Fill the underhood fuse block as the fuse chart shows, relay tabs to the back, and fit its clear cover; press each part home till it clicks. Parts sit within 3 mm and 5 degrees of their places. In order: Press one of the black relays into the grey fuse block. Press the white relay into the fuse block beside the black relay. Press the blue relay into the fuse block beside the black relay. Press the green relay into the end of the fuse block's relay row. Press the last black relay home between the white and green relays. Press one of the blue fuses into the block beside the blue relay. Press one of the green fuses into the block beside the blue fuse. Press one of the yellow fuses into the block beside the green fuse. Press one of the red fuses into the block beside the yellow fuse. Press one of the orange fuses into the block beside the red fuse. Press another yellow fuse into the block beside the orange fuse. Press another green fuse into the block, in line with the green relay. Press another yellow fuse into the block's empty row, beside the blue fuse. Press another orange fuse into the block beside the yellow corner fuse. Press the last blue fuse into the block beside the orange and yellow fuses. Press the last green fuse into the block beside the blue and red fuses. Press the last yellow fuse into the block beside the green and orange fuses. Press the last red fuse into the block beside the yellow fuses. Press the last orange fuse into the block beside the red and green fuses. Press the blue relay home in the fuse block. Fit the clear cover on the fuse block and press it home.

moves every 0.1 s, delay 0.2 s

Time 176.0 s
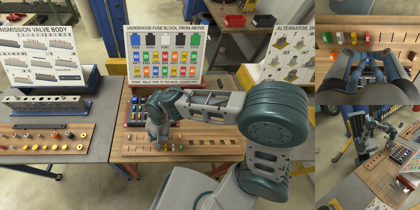C555 R502652315500600500428500569012t500484656i516500657m500516656r484500656e556551283 E529554

R483478526i480500488
R475489537
R471496543
R473502542e470518529
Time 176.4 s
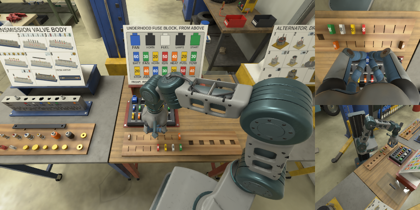C555 R498640322500600500428500569012t500484656i516500656m500516656r484500656e555551285 E529554

R478505535e475518524
R487506522
R494506510
R498504502
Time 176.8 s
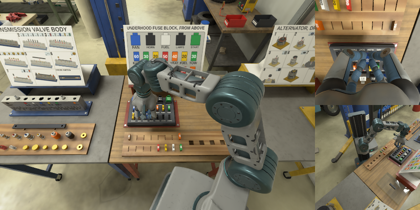C555 R487640338500600499428501569012t500484656i516500656m500516656r484500656e543557296 E529554

hold
hold
hold
R501505498500499501500
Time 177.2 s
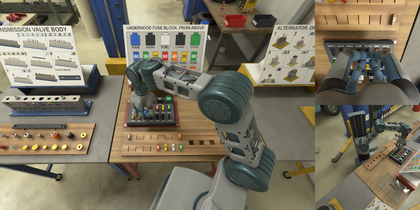C555 R485641341500600500428500569012t500484656i516500656m500516656r484500656e541559298 E529554

R501511497
R500514498500499501500
R499514499
R500512500
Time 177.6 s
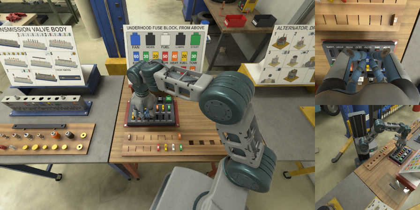C555 R485644340499600500427500569012t500484656i516500656m500516656r484500656e541559298 E529554

R501512500
R501513500
R501514500
R501514500m500481489
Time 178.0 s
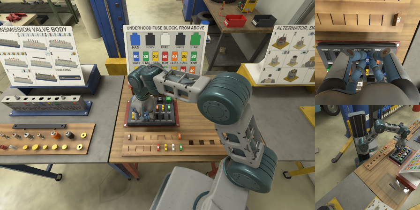C555 R485648340498600500427499568012t500485656i516500656m500516656r484500656e540560299 E529554

R501513500
hold
hold
R501506500t500506497i490500495m500490495r509500495
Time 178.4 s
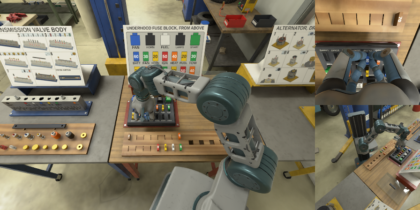C555 R485649340498600500427498568011t500485655i516500656m500515656r484500655e540560299 E529554

R501502500t500501500i499500500m500501500r500500501
R501500500t500498500i502500500m500502500r498500500
R501498500t500496500i504500500m500504500r496500500
R501492500t500492500i508500500m500508500r492500500
R501484499t500490501i509500500m500510501r490500501
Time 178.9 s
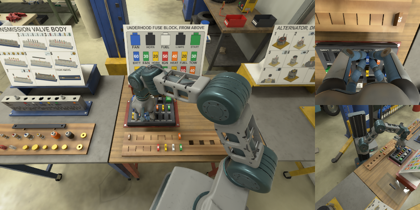C555 R485649340499600500427499568016t500483656i518500657m500518656r482500656e540560299 E529554

R505480495t500493501m500507501r493500501
R511480490t500498501i501500501m500502501r498500501
R523487480t500504499i493500498m500493498r507500498
R533495471500501499500t500503501i497500501m500497501r503500501
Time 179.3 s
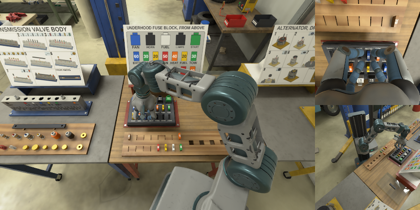C555 R487643339499600500427499568035t500473657i527500657m500527657r473500657e542558297 E529554

R540499465t500504499i494500498m500494498r506500498
R541500463500501499500t500499501i502500501m500501501r498500501
R542500463t500499501i502500501r498500501
R542501463
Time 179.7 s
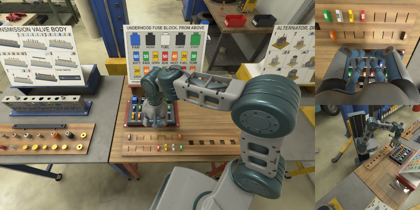C555 R501640327499600501428499569026t500477657i521500656m500522656r478500656e554552288 E529554

R542503463
R540506464
R535511469
R528515475e516498479
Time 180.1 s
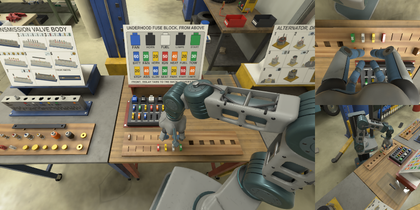C555 R518641311499600501428499569029t500476658i524500657m500523657r476500657e570546274 E529554

R518516484
R509514491
R503510498
R501505500
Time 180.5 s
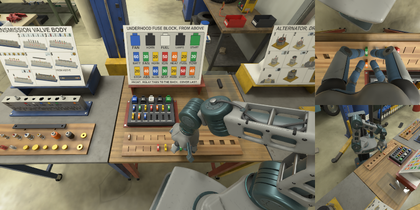C555 R528648302500600501428499569029t500476658i524500657m500523657r476500657e578545265 E529554

hold
hold
hold
R500507500
R501514500
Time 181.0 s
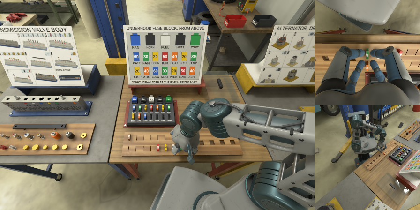C555 R529650302500600500428500569029t500476658i524500657m500523657r476500657e578545265 E529554

R501516500
R501512500
R500507500
hold
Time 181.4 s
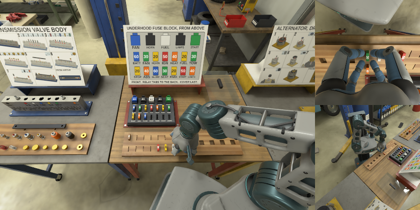C555 R529654302500600500428500569029t500476658i524500657m500524657r476500657e576546266 E529554

hold
Rt500506499i495500500m500495500r505500500
hold
Rt500506500i495500500m500495500r505500500
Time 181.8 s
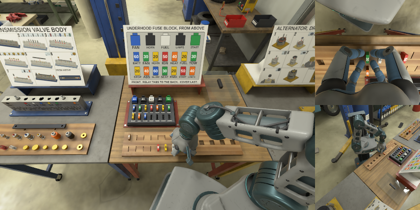C555 R529656302500600500428500569029t500476658i524500657m500523657r476500657e575546267 E529554

Rt500504500i495500500m500495500r505500500
Rt500503498i494500497m500494497r506500497
Rt500508495i486500493m500487493r514500493
R500499500t500512493i480500488m500480488r520500488
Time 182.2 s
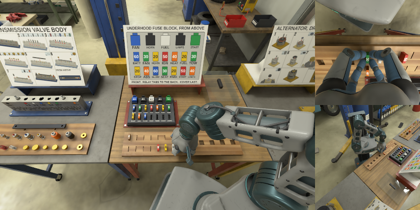C555 R529656302500600500428500569017t500482658i519500658m500518658r481500658e575546267 E529554

R500492500i480500489
R500484500t500512494
R498474502
R494468506t500511494
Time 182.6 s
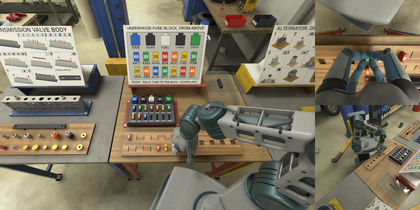C555 R529654302500600500428500569013t500484656i516500656m500516656r484500656e576546267 E529554

R487471514
R480478523
R471488531
R465494537
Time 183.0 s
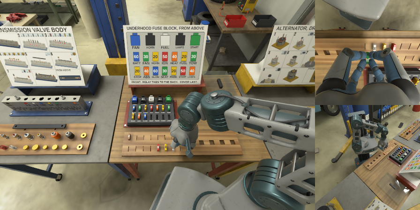C555 R526642306499600501428499569012t500484656i516500656m500516656r484500656e578545266 E529554

R463498541
R462500542
R462501542
R462501541
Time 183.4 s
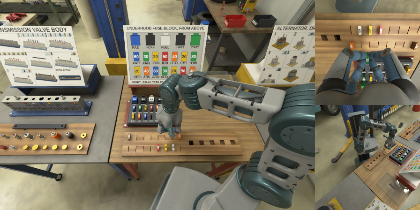C555 R511639321500600500428500569012t500484656i516500656m500516656r484500656e566548278 E529554

R466502537
R472505530e474518524
R483506518e484514514
R493506507e493505505
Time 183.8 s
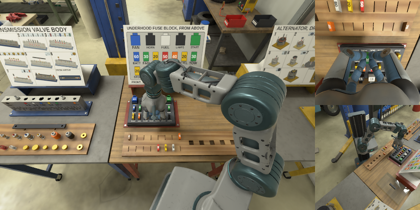C555 R496640337500600499428501569012t500484656i516500656m500516656r484500656e551554292 E529554

hold
R500501500
hold
hold
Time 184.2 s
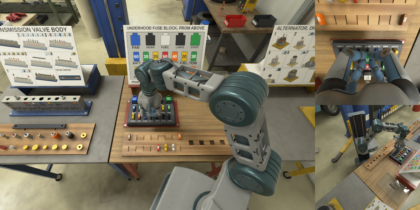C555 R493642341500600500428500569012t500484656i516500656m500516656r484500656e547557296 E529554

hold
R500506500
R501512499500501500500
R501514499
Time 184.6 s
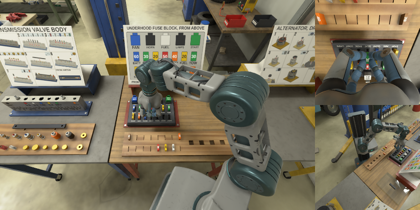C555 R493642341500600500428500569012t500484656i516500656m500516656r484500656e547557296 E529554

R500513499
R500512499
R500512500
R500513500
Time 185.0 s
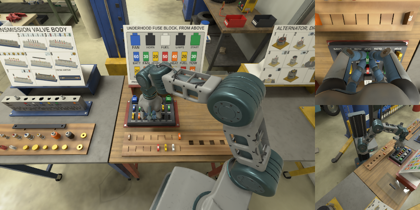C555 R493647340500600500428500570012t500484656i516500656m500516656r484500656e546558297 E529554

R501514500500500500500
R501514499
R501511499
hold
